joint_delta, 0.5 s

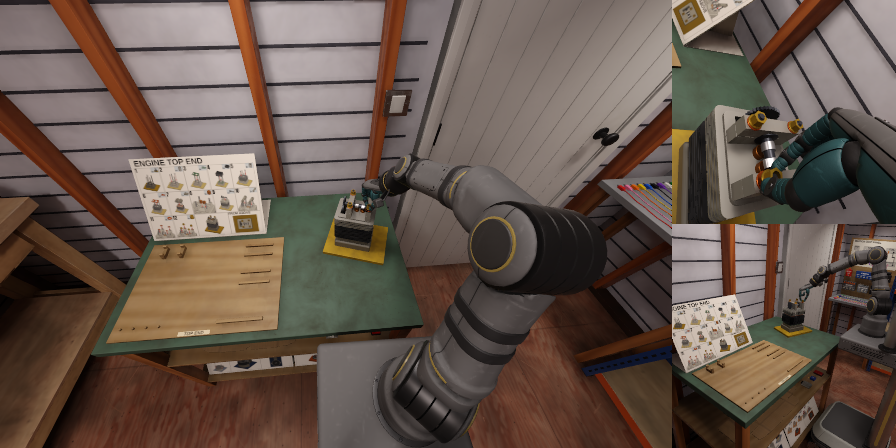R joints 44 17 43 107 18 29 -47, 523 22 232, 1 1 -100, 88 47 1, 2, tips 13 29 104, 13 50 105, 6 38 53. Torso joints 577. Base. Camera 17 154 746, 65 -4 -76, -6 -100 0

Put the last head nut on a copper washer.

R499502500502500496499507t499495500i501505500m500500502 B500500500
